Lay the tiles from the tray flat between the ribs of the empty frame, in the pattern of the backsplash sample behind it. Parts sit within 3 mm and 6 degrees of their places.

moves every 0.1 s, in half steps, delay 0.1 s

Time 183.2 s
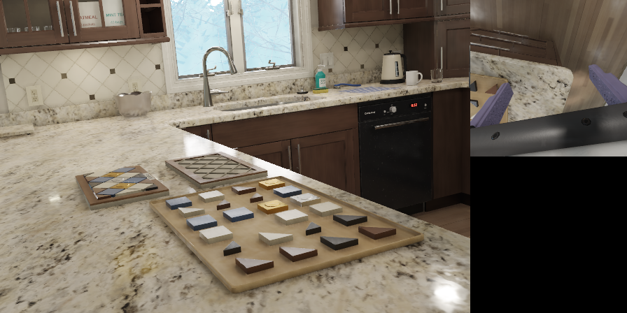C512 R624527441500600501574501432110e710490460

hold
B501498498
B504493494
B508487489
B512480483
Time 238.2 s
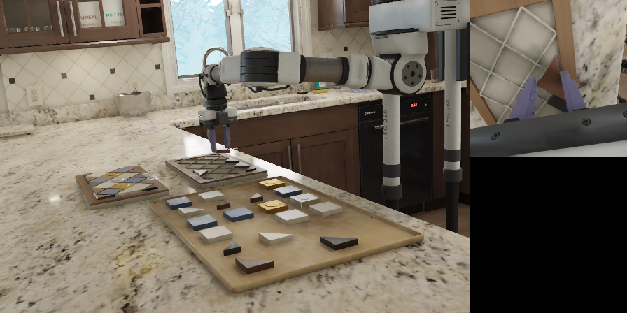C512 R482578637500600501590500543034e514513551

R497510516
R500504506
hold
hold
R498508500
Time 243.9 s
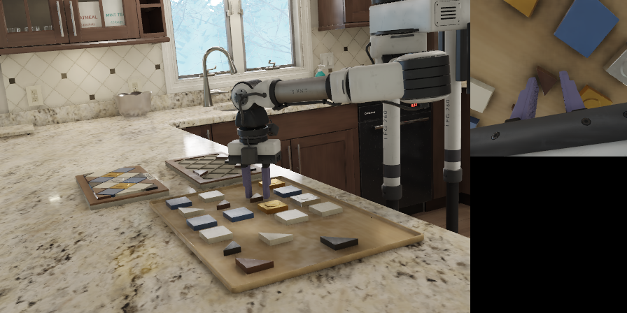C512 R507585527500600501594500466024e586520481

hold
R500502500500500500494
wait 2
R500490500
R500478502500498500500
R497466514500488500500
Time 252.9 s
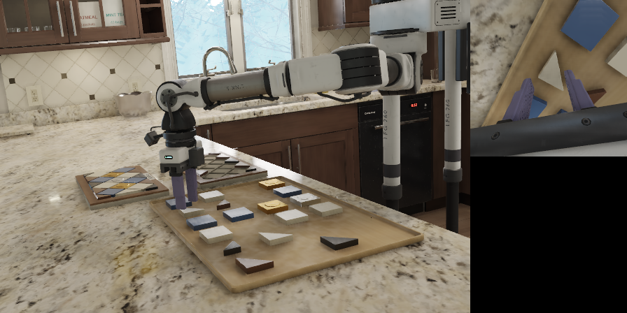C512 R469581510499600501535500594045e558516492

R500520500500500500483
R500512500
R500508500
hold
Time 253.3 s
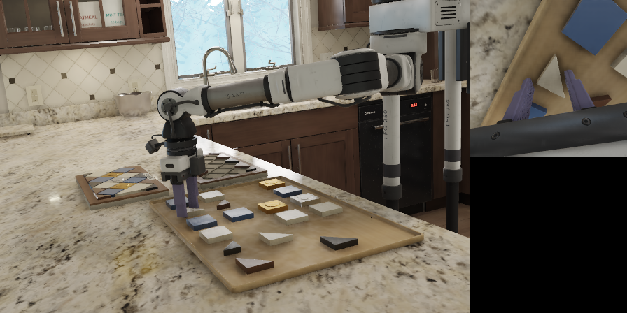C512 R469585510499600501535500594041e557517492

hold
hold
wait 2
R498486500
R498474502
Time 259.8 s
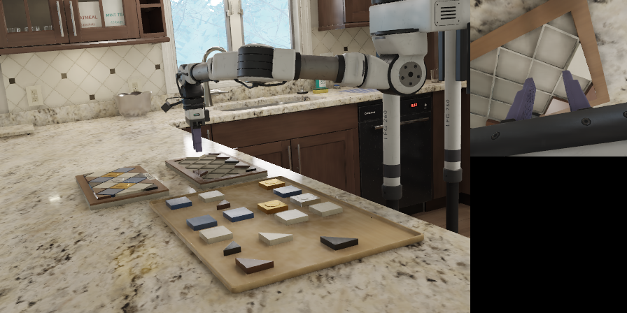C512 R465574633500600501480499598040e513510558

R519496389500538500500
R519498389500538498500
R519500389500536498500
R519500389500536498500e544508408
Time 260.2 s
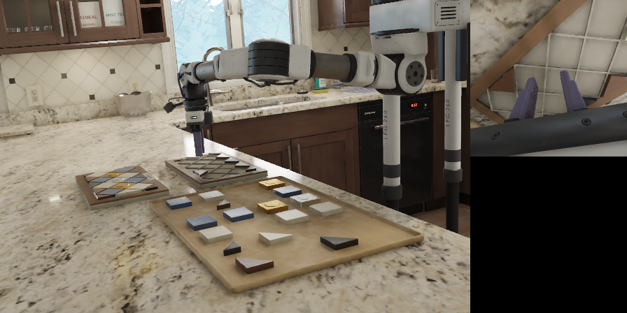C512 R469574606500600501511499599034e522509531

R519500387500538500500
R519502387498538500500
R519500389498536500500
R519500391500536498500
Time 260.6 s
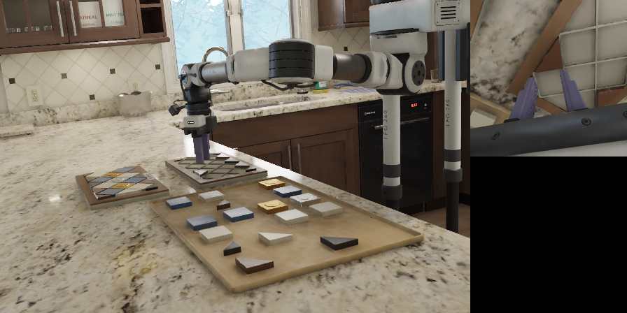C512 R473574582499600501537500593034e533510513

R519500389500538498500
R519500387500538500500
R519500387498536500500
R519500389498536500500
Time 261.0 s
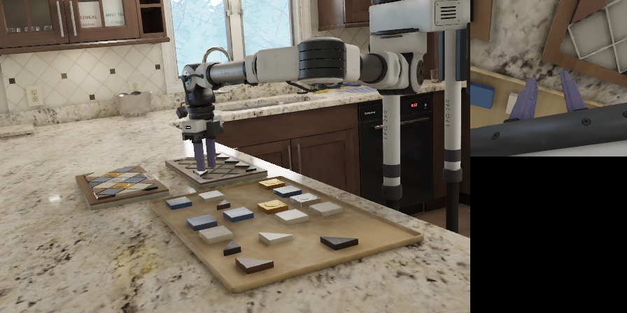C512 R477574561499600501558499581034e543510503

R519500389500538500500
R519500389500538498500
R519500389498538498500
R519500389498538500500
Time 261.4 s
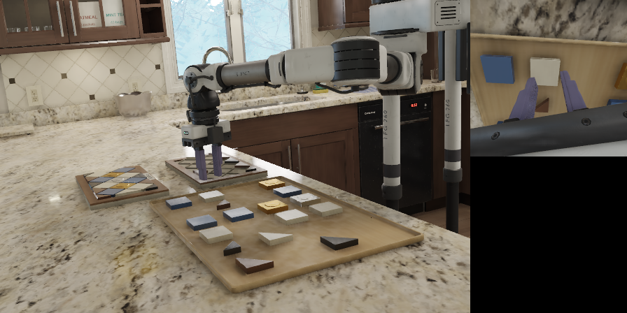C512 R481574538500600501578500562034e558511492

R519500389500536500500e559516471
R519500389500536500500
R519502387500538500500
R519502387498538500500
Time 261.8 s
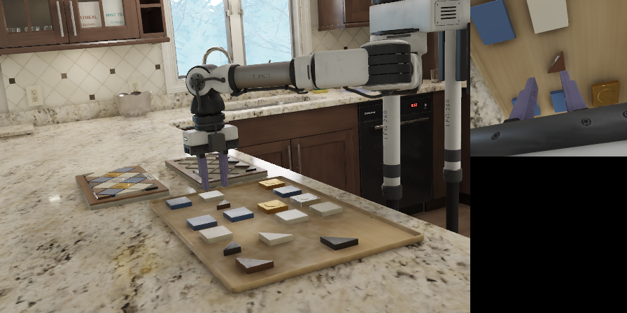C512 R485574514499600501592500539034e570514486

R521500389498538500500
R521500389498538500500
R519500389500538500500
R519502389500538500500
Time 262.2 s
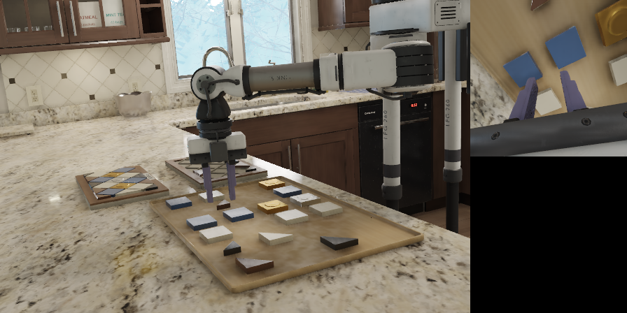C512 R489574490499600501599501513034e579515483

R519504389498536500500
R519508391498536500500
R519514401500538498500
R516520417500538498500
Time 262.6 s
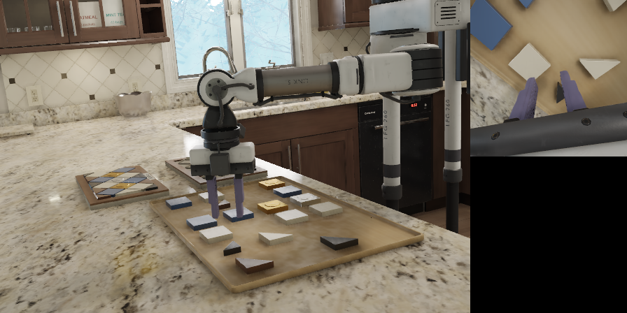C512 R492575467499600501599501486034e583517482

R509520442498532500500
R506518464498522502500
R503510484498512500500
R500504494
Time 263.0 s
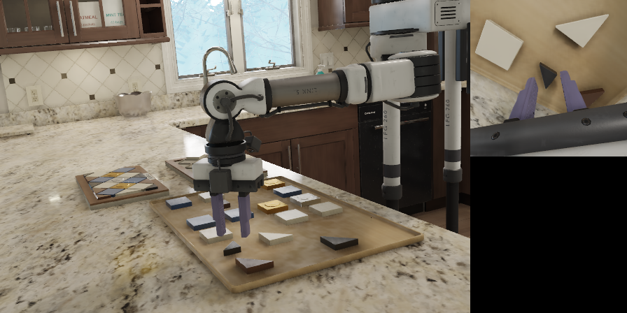C512 R495579456499600500594501466034e582520482

hold
hold
R500512500500502500500
R500524500
R500528502
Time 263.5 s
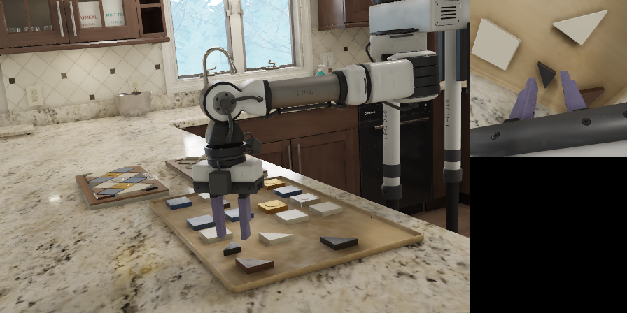C512 R494580456499600500594501465034e581521482

R500522502500500502484
R500514500
R500506500500500500500
hold
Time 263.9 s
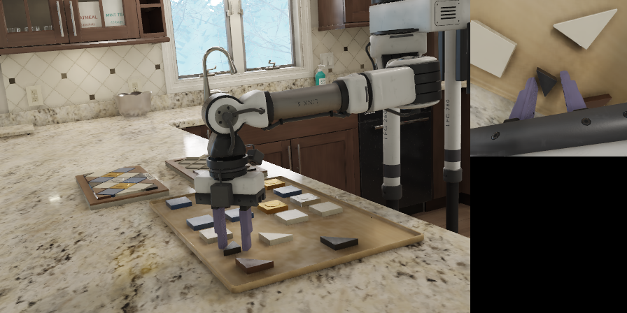C512 R494584456499600500594501465031e582523482

R500500500
hold
R500500498500500500494
hold
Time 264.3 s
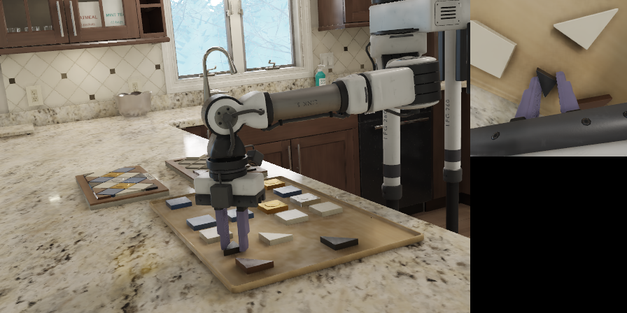C512 R494585456499600500594501465023e582523482

hold
hold
R500488502
R500476504500498500500
R495464514500484500500
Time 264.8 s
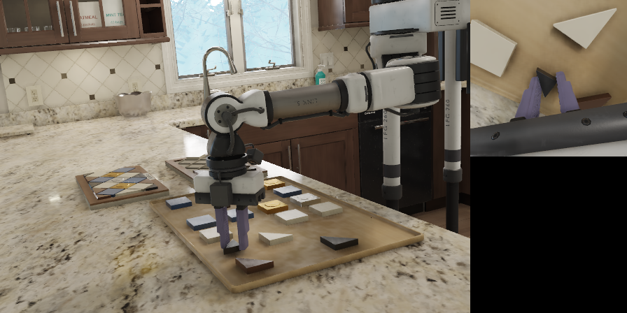C512 R494583456499600500594501465023e582522482

R493460530502470500500
R486464553500460500500
R479474573500454500500
R474484593500452500500
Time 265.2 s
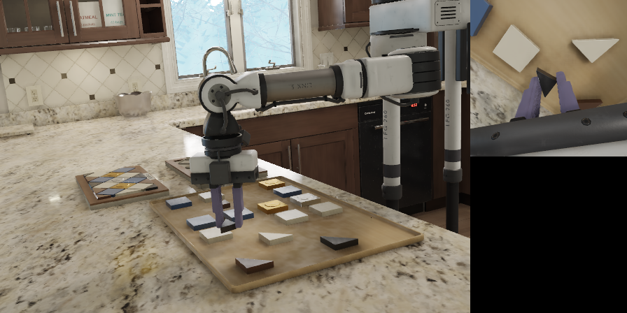C512 R491575466499600500600501491023e581517483

R471492605502450500500
R471498611502450500500e478500505
R471498609502450500500
R471500609500450500500
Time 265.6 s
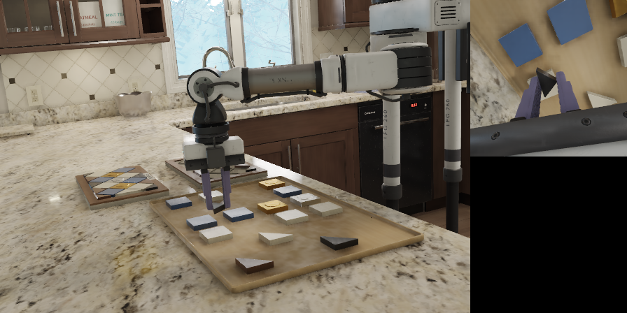C512 R486574486499600500597501523023e578516483

R469500609500450500500
R469500609502450502500
R471500609502450502500
R471500609500450500500
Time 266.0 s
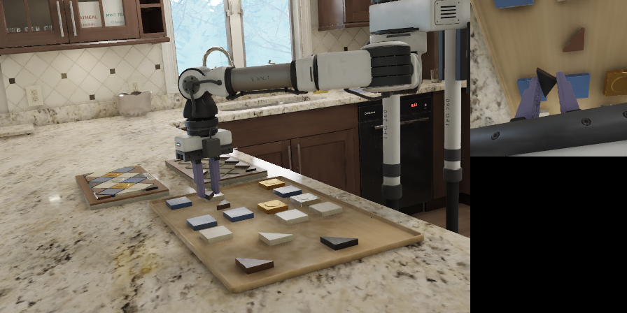C512 R480574512499600501580500560023e568515487

R471500609500452500500
R469500609502452500500
R471500609502450500500
R471500609502450500500
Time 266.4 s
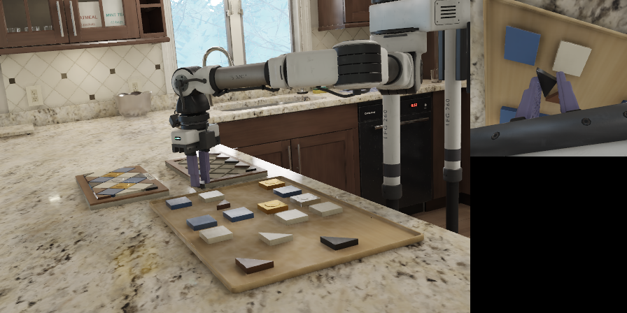C512 R474574535500600501554499584023e555513494

R471500609500450500500
R469500609500450500500
R471500609500450502500
R471500609502450502500
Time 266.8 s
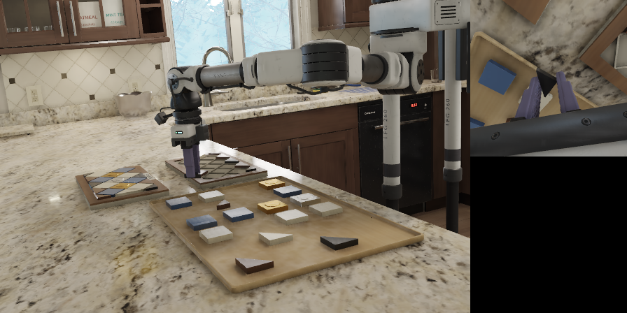C512 R468574555500600501525499597023e544512501

R471498609502450500500
R471500609500450500500
R471500609500452500500
R471500609500452500500
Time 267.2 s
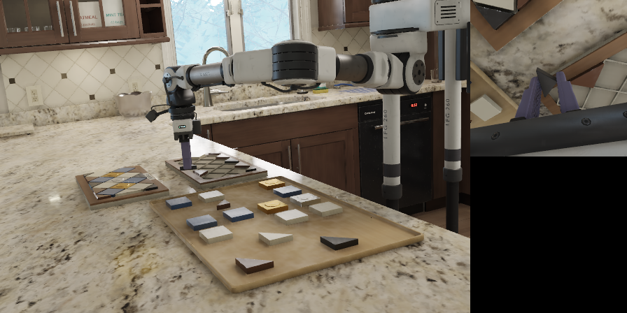C512 R461574581500600501485499599023e528510519

R471500609502450500500
R471500609502450502500
R471500609500450502500
R471500609500450500500
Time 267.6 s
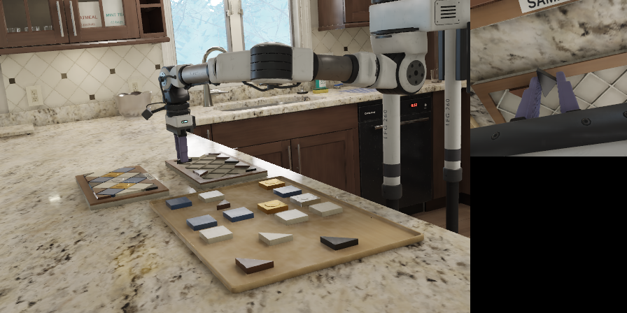C512 R455574604500600501451499587023e518511538

R471502609500452500500
R471504609500452500500
R471506607500450500500
R476512595500450502500
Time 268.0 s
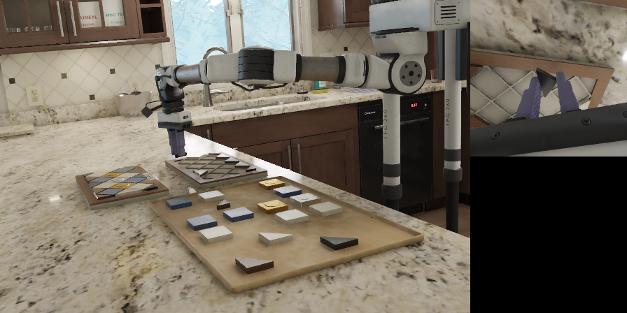C512 R449575628501600501423500564023e512513562

R478516579500452502500
R483518555502460502500
R490518536502470500500
R495510516500484500500
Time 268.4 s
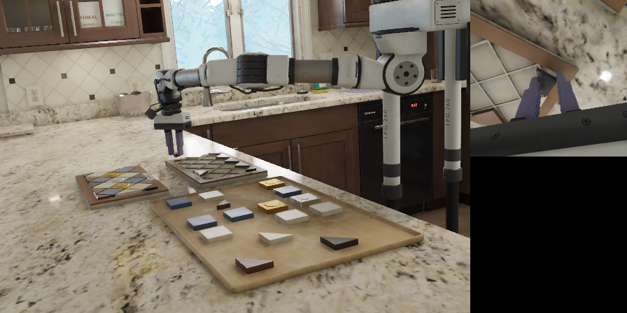C512 R446578641500600502408499539023e512516577

hold
R500500500
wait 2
R500508498
R502514498500498500500
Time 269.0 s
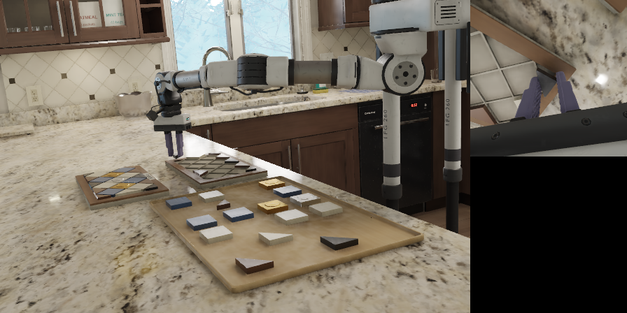C512 R446579641500600502407499537023e512517578

R502516498
R500512500
R500510500
R500506502
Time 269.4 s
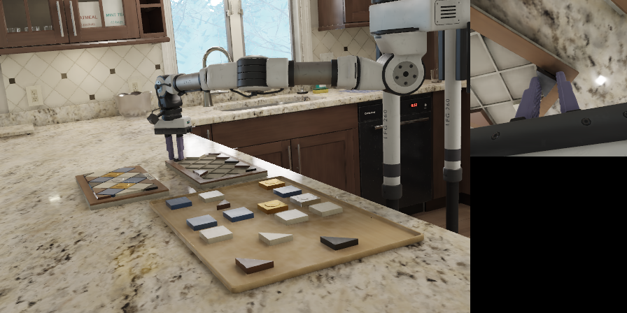C512 R446582641500600502407499536023e512518578

R500504500
hold
R500500500
hold
R500500500500500500510
R500500500500500500505
hold
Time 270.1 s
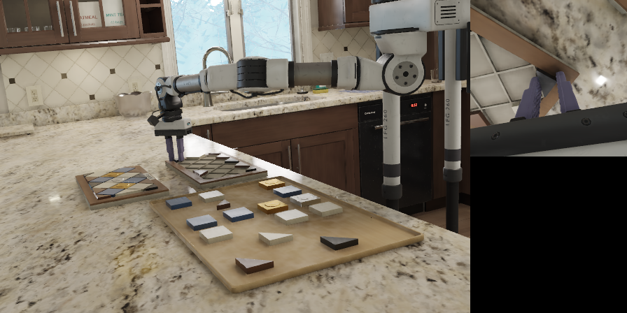C512 R446583641500600502407499536023e512518578

hold
hold
hold
hold
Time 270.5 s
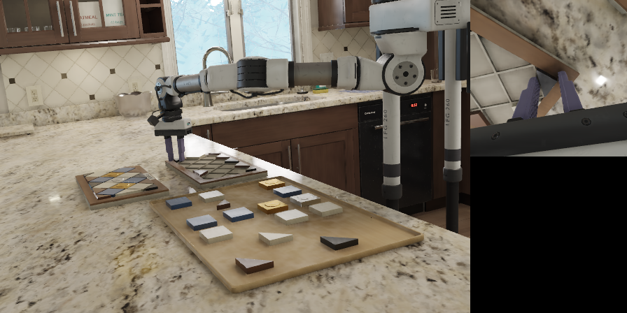C512 R446583641500600502407499536028e512518578

hold
R500490500
R500478498
R505468486500494500500
R509468470500486500517
R514472447500480500500
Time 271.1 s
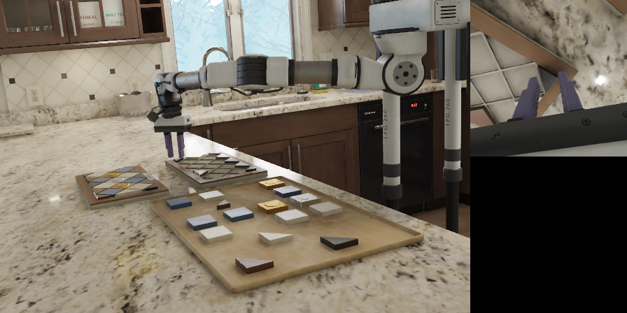C512 R447578639500600501406499533028e512515574

R519478427500478500500
R524486407500478500500
R527492397502478500500
R529498393500478498500
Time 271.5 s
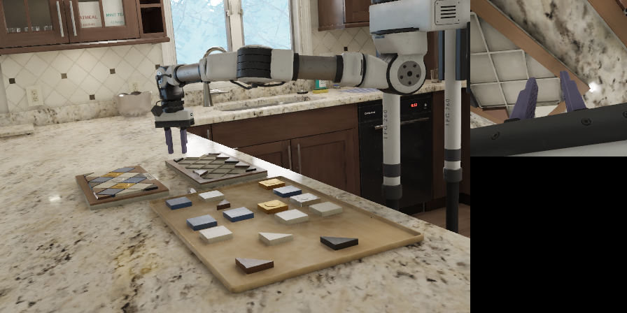C512 R451574623499600501402499518045e514510553

R529498393500478498500
R529500393500478500500
R529500391500478500500
R529498391500478498500e546494412
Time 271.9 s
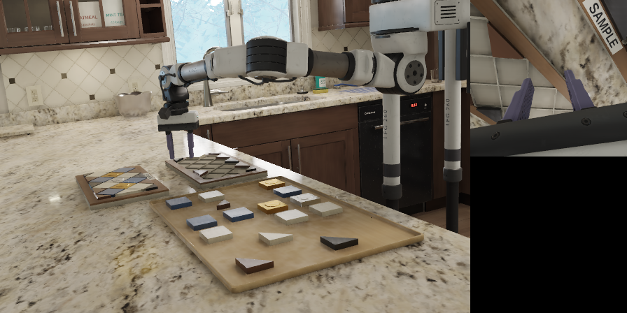C512 R457574600499600502400499502045e522506532

R529500393500478498500
R529500393500478500500
R529500393500478500500
R529500393500478498500
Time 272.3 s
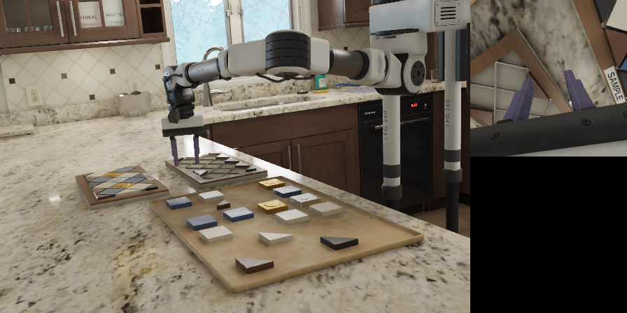C512 R462574580499600502401499487045e530505518

R529500393498478498500
R531500393498478500500
R531500393500478500500
R529500393500478498500
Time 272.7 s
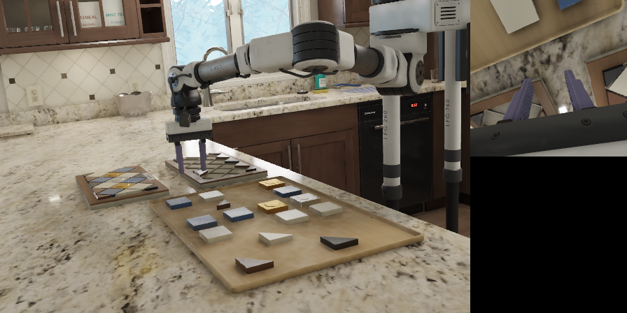C512 R468574557499600501404499471045e543503505

R529500393500478498500
R529500393500478500500
R529500391500478500500e564504461
R529500391500478500500e560504467
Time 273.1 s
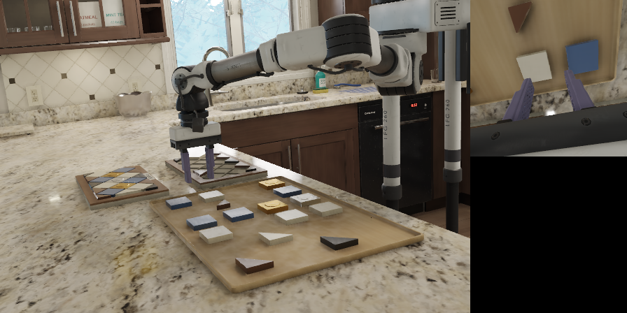C512 R475574532499600501411500454045e560502493

R529500393500478500500e553504472
R529500393498478500500
R531500393498478500500
R531500393500478500500
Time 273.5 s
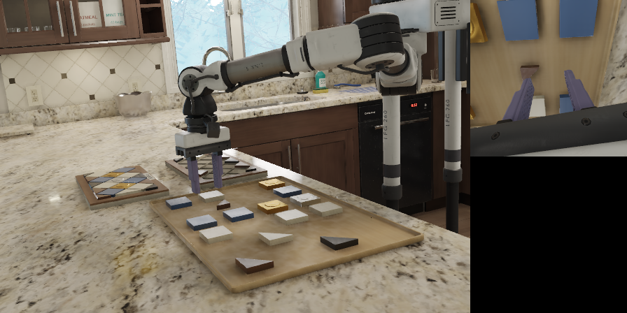C512 R481574512499600501419500442045e569503489

R529500393500478500500
R529500393500478500500
R529502393500478498500
R531502393500478498500
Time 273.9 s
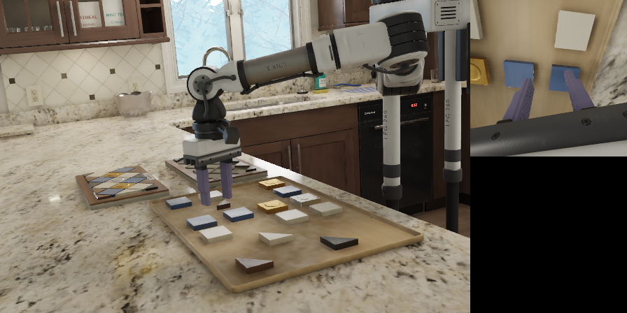C512 R487573486498600501430500428045e579504485

R531500393498478500500
R531500393498478500500
R529500393500478500500
R529504393500478500500
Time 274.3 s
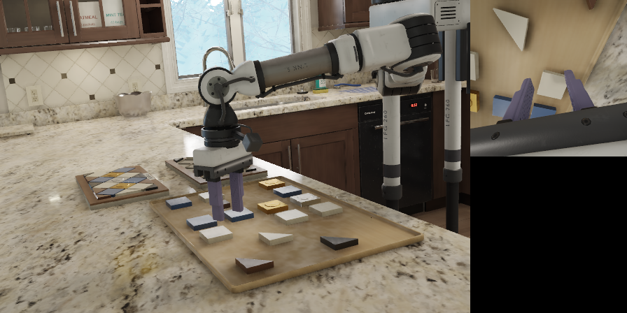C512 R494574463499600501443500418045e582506484

R529508395498478500500
R526514405498478500500
R522518421498478500500
R515522445498482500500
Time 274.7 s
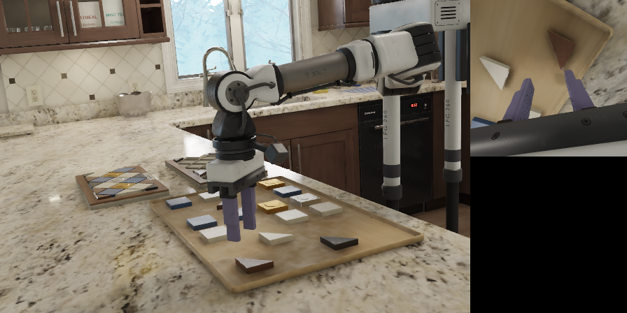C512 R499575442498600501457500410045e580510484

R510520464500488500500
R505510482500494500500
hold
hold
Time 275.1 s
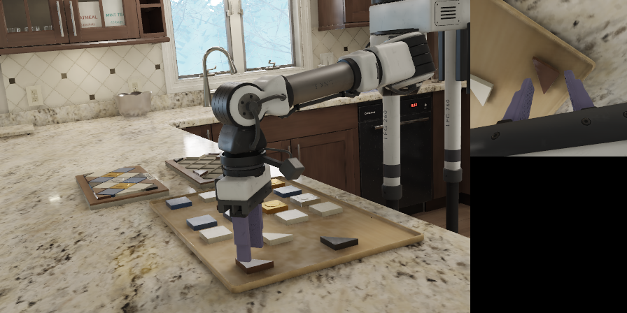C512 R501579436498600501464500407045e578513484

R498514502498498500500
R498526500
R498528500
R498520500500500500483
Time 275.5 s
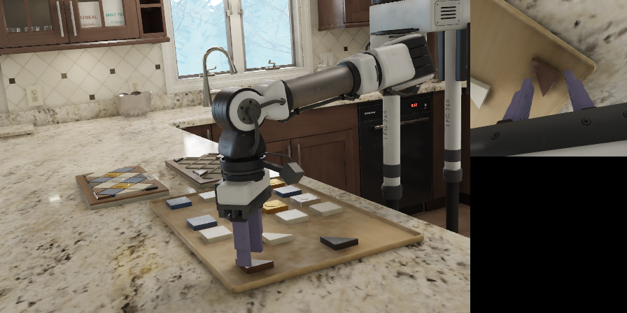C512 R501582436499600500465499406045e578515484

R500512502
R500506500
hold
R500502500
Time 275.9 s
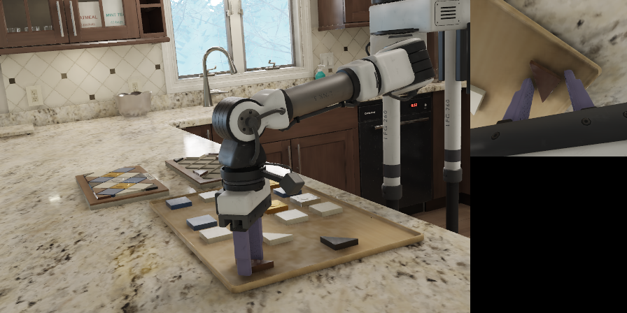C512 R501584436499600500465499406045e578515484

hold
hold
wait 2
R500488500
R500476502500504500500
